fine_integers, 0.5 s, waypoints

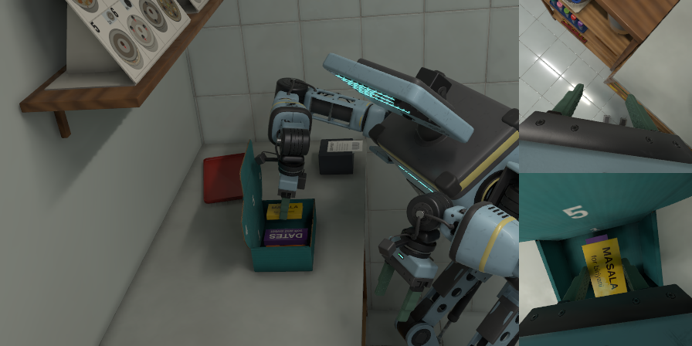R 456 -219 936, 19 -11 -98, -46 -89 1, 57. L 432 302 993, 41 0 -91, -1 -100 0, 77. Base. Camera 935 1163 1862, -26 -84 -48, -93 35 -11
45580,-21919,93601,29797,-7237,3271,5653,43173,30190,99322,30695,-96,6655,7658,0,0,0

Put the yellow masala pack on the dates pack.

46090,-20722,93465,29844,-7235,3310,5285,43152,30179,99372,30684,-100,6664,7658,7,-5,0
